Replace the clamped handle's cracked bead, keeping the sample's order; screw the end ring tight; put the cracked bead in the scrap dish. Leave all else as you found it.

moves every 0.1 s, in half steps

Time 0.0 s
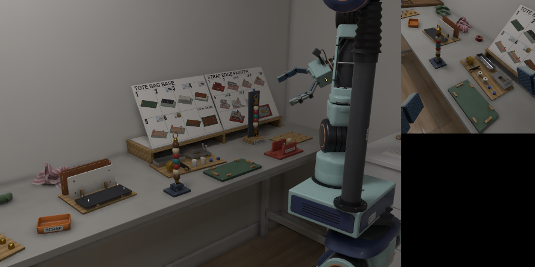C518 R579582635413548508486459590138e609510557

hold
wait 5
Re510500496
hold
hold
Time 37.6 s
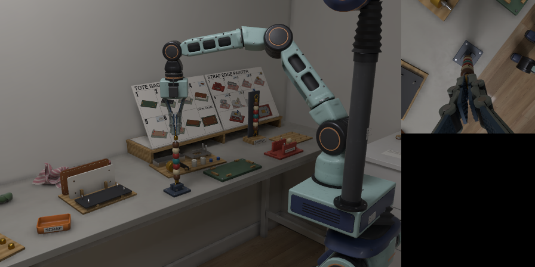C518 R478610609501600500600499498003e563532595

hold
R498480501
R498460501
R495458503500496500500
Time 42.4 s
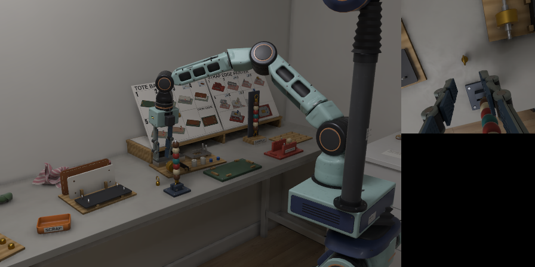C518 R465635619490599511578501563039e554547604

R541416468517484516500
R539416469517486516500
R539416469517486516500e582426454
R539422471516486514500
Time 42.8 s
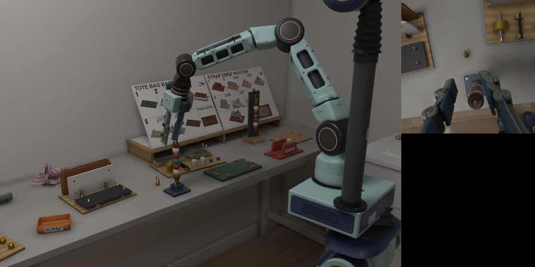C518 R473616612476595522570501571039e572527594

R532434476513488510500
R523456481509492506500
R516488488504496502500
R509512495501498502500
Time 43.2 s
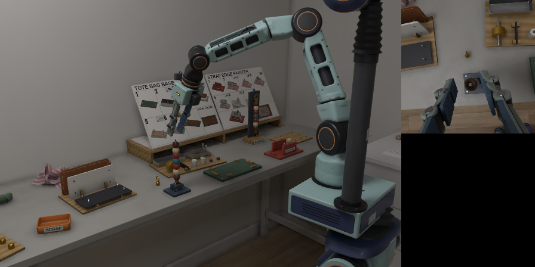C518 R478609608470592527566500575039e582519585

hold
hold
hold
hold
R500516500
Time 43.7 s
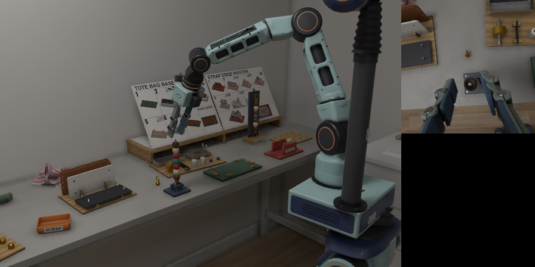C518 R478610608470592526566500575039e583519585

R500530500
R498538501500502500500
R498536501
R500530500
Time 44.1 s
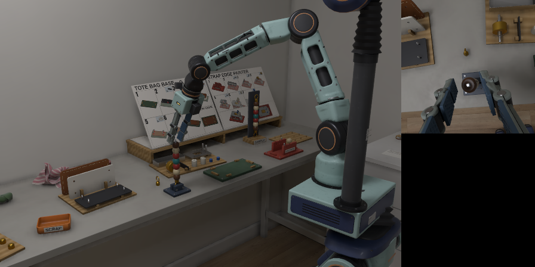C518 R478617608470592527567500574039e580521587

R500522500
R500512500
hold
hold
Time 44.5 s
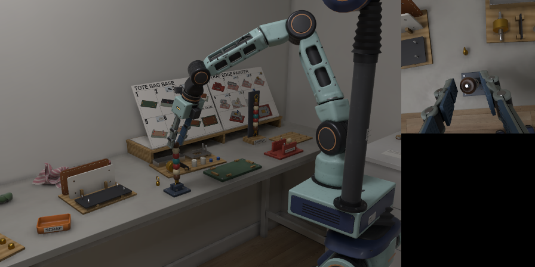C518 R478621608470592527567500574039e579521587

R500500500500500500481
hold
hold
hold
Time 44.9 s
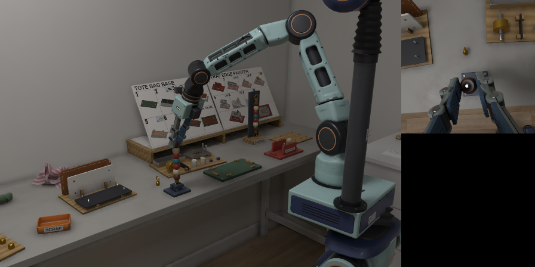C518 R478621608470592527567500574025e579521587

hold
hold
R500500500500500500495
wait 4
R502478499
R502456499
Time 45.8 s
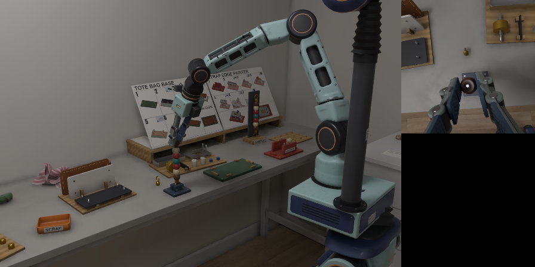C518 R478617608470592527567500574025e580521587

R502442499
R501440502
R505440504
R511450507500502500500
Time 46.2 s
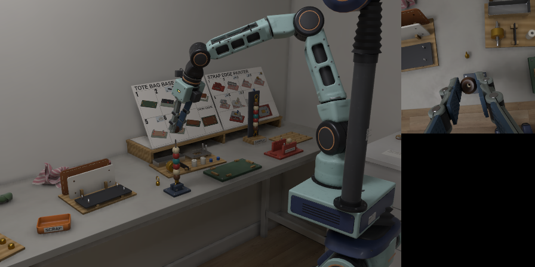C518 R479605609470592527567500574025e584518584

R524488516500504500500
R537530522500506500500
R546562528500508500500
R552578531500508500500
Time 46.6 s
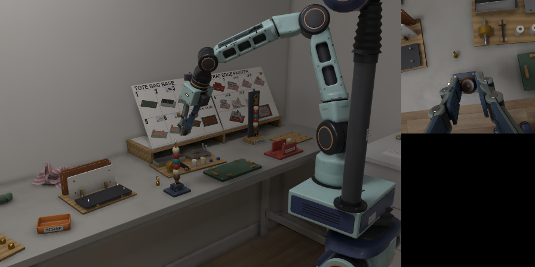C518 R487612614472592528571500571025e588516581

R552588531500508500500
R547592527500508500500
R540598523501508497500
R533600520499508498500
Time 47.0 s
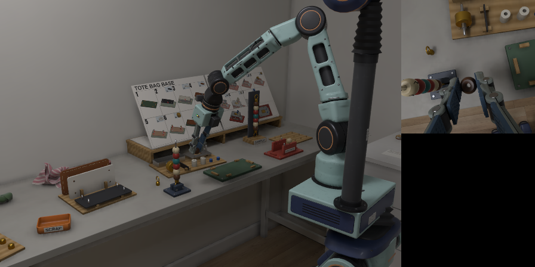C518 R497633619474592530575500567025e587518584

R524602516500510500500e462524533
R518602510501508502500e449528531
R509598504502506499500e443530526
R503590501
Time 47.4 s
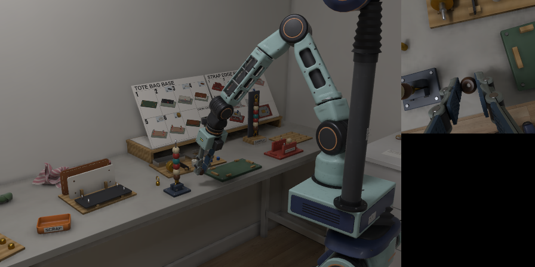C518 R500655621476592531578500563025e576524591

R500568500
R500544500
R502526499
R500516500
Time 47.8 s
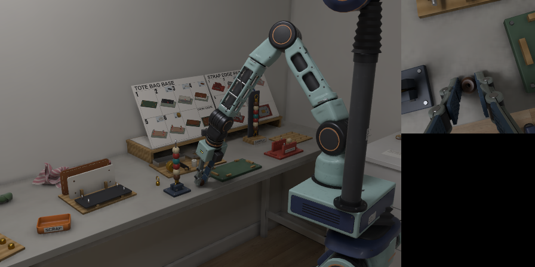C518 R501665621476592531578499563025e569529594

R500508500
hold
hold
R500500500
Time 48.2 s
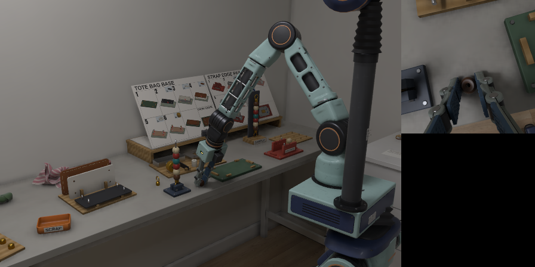C518 R501665621475592531578500563025e568529594

hold
hold
hold
R500500500500500500515
hold
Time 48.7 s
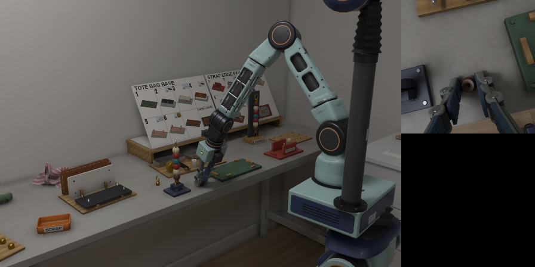C518 R501665621476592531578499563025e568529594

hold
hold
R498494501
R500476500
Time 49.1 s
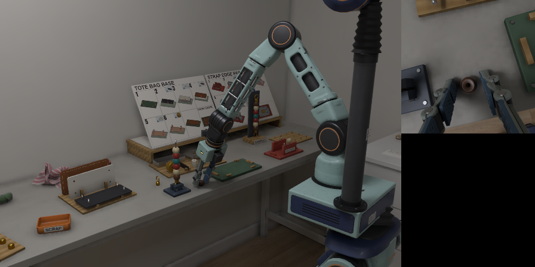C518 R500664621476592531578499563040e569529594

R500456500
R500444500
R500436500
R500422500
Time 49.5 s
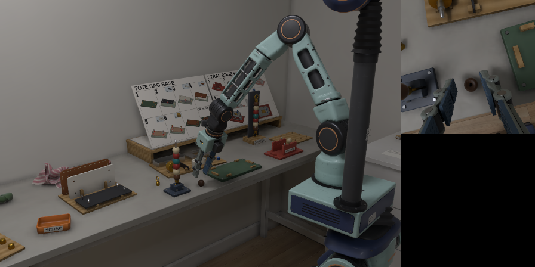C518 R501653621476592531578499562040e576524590

R496410498498496501500
R489404493498494501500
R479400489500492500500
R471402483500490500500
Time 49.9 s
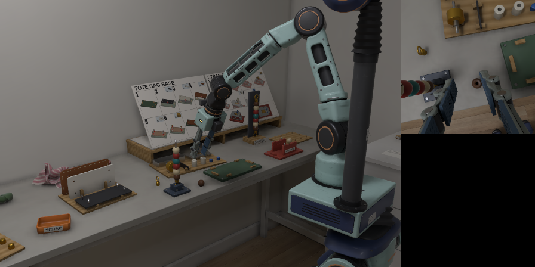C518 R498632620474592530576500565040e587517584

R463406478500490500500
R454410474500492500500
R446418470500492500500
R442428467500492500500
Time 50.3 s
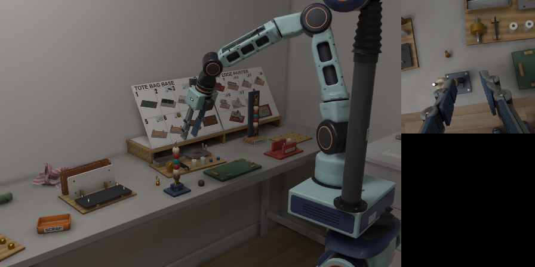C518 R489612614472592528571500570040e589516580

R446446470500492500500
R453478473500492500500
R465510482500494500500
R482528490
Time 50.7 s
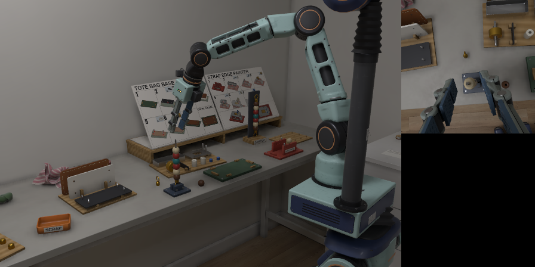C518 R479607609471592527567500574040e583518583

R493528497
R499516498
hold
hold
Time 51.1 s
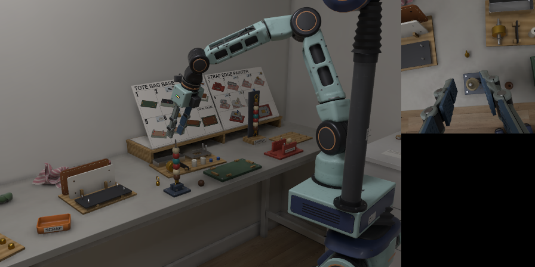C518 R478611608470592527567500574040e582519584

hold
R501520502
R501542502
R499554503
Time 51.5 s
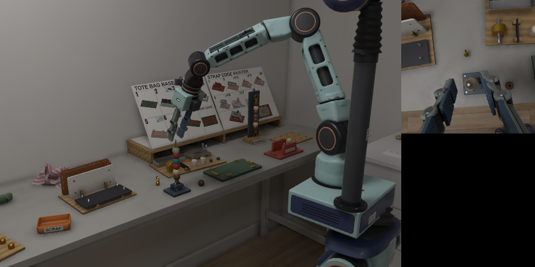C518 R478615609470592527567500574040e581520585

R500552500500498500500
R500544500
R500534500
R500518500
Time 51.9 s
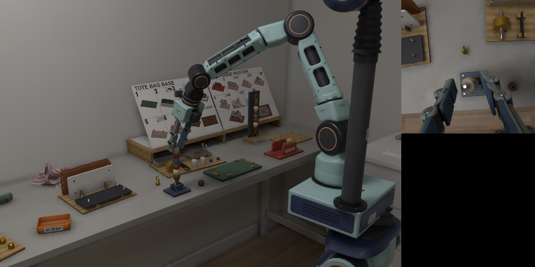C518 R478625609470592527566500575040e577522587

hold
hold
R502500499500500500480
hold
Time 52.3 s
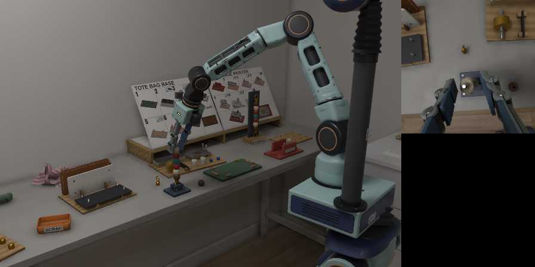C518 R478625609470592527566500575035e577522587

hold
hold
hold
hold
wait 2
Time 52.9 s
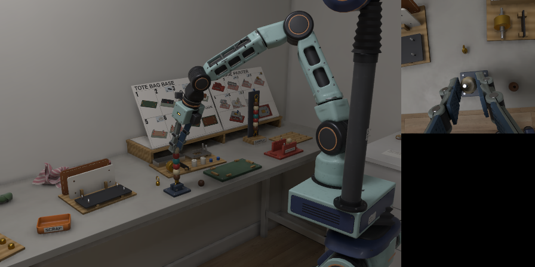C518 R478625608470592527566500575025e577522587

R501480502
R501458502
R501444502
R501440502
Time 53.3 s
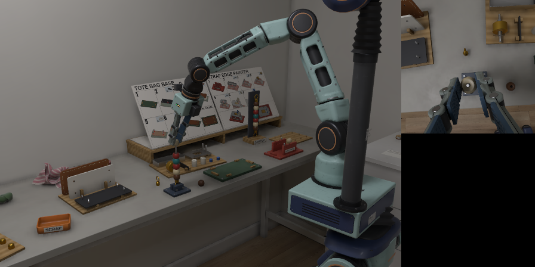C518 R478617608470592527566500575025e579520585

R501440502e522490494
R500440500e517492494
R492454495
R483474487500498500500
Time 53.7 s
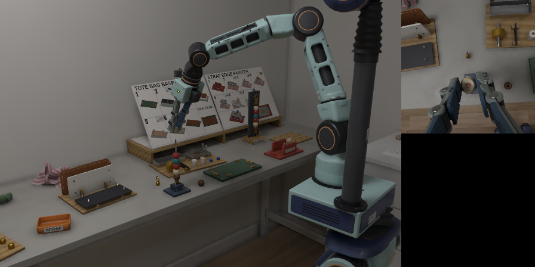C518 R477605608470592527566500575025e583518584

R470510478500496500500
R463544474500496500500
R455566469500494500500
R452576464498492501500
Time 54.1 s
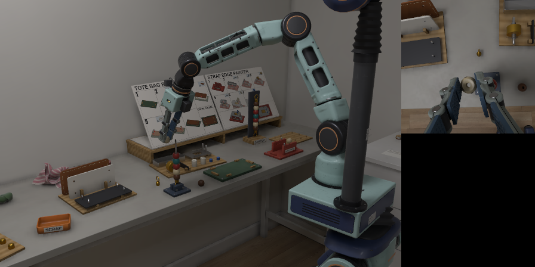C518 R468615602470592525563499578025e574523587

R456584466499492503500
R461588470501494502500
R465592474501494502500
R471596480500492500500
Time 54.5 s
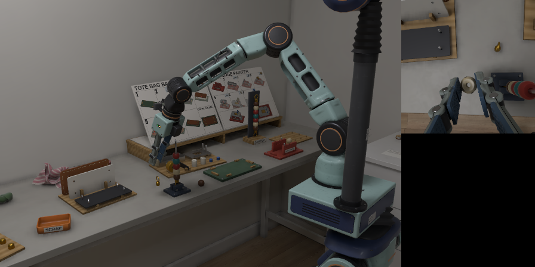C518 R460635596468592524559499581025e561531590

R482598485498492501500
R488598491499494503500
R494592494501496502500
R498580497e468534508
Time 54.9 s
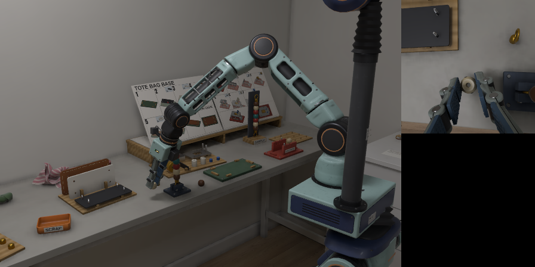C518 R457656594467592523556500583025e551539591

R500560500498498501500e477528509
R501542502e485518502
R500526500500500500500e490512499
R500516500e493508500
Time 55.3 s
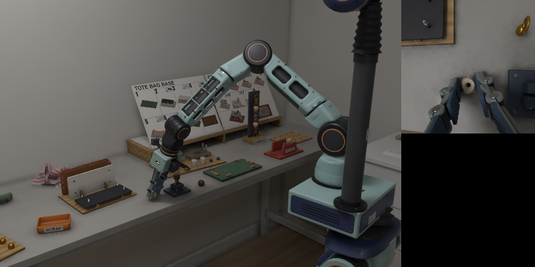C518 R457664594467592522555500583025e547544592

hold
hold
hold
R500500500500500500500
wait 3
R500500500500500500515
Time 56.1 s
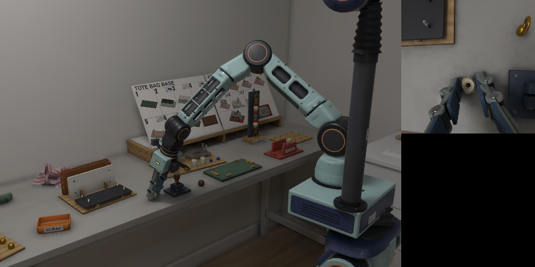C518 R457664594466592522555500583025e547544592

hold
hold
hold
hold
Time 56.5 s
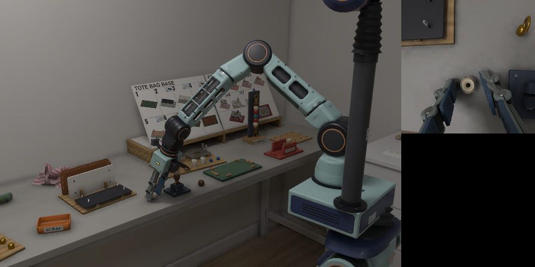C518 R457664594466592522555500583040e547544592

hold
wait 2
R500482500
R501462502
R503444501
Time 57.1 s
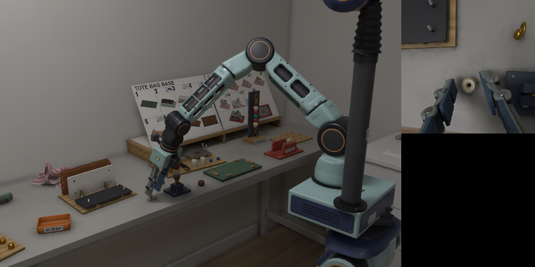C518 R457659594466592522555500583040e549542592

R502436499
R500424500
R500412500499502498500
R502400503500504500500
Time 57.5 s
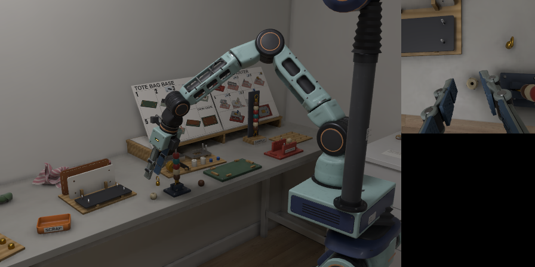C518 R457641594467592522556500583040e556536591

R504396510500508500500
R514402527500512500500
R525414548502516499500
R537442571502520499500
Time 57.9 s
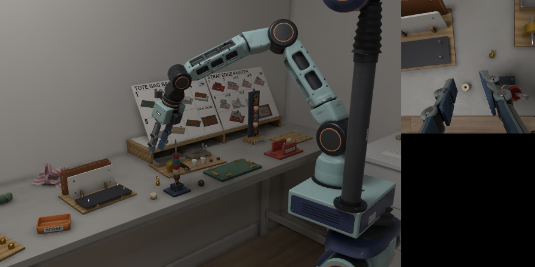C518 R462621602469591526564500577040e565528589

R543470586500522500500
R549496595500524500500
R551508595503522501500
R555514593503520501500e529494517
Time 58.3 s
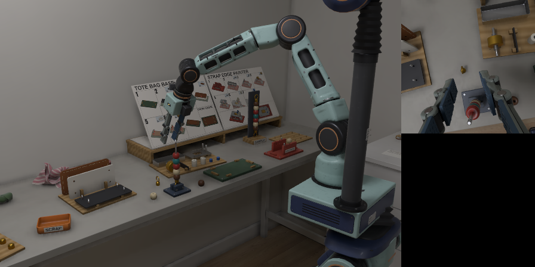C518 R473620622473591532576499565040e572525590

R559514593502520499500e530496519
R561514592502520499500e527498514
R562516586503520501500e525496510
R566514584503522501500
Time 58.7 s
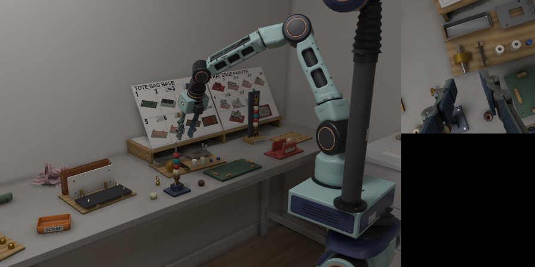C518 R487623641478591536585499553040e579524594

R570514584502522499500
R572514583502520499500
R574514579503520501500
R577514575503520501500
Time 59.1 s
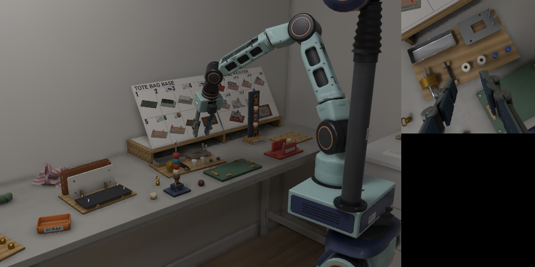C518 R504626658484590540592499539040e585523595

R579514571502520499500
R582516572502522499500
R583516571502522499500
R583514566501520502500
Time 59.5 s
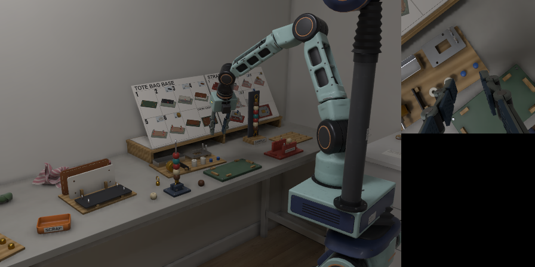C518 R522630673491590543597499524040e589523597

R586514567501520502500
R586514567502520499500
R584514568502520499500
R583514566503520501500e524512523
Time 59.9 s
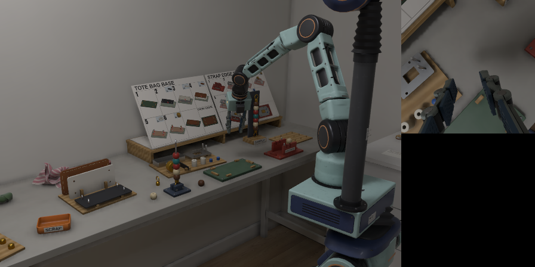C518 R541633687497589545600499509040e594524601

R586514567503520501500
R586514567503520501500
R583514566502520499500
R583514566502520499500
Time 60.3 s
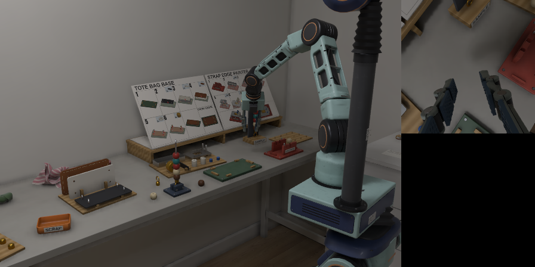C518 R560636701504589545600499494040e600528606

R583514566503520501500
R586514567503520501500
R583514566503520501500
R586516567502518499500
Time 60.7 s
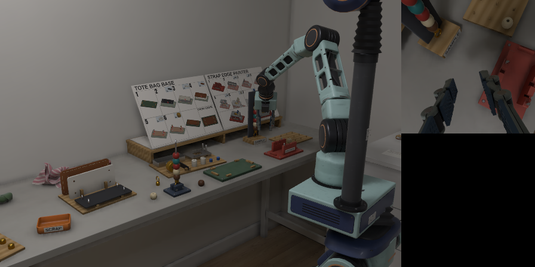C518 R578639715510589545598500479040e604533613

R585514565502516499500
R586514567503516501500
R586514567503512501500
R583514566503510501500
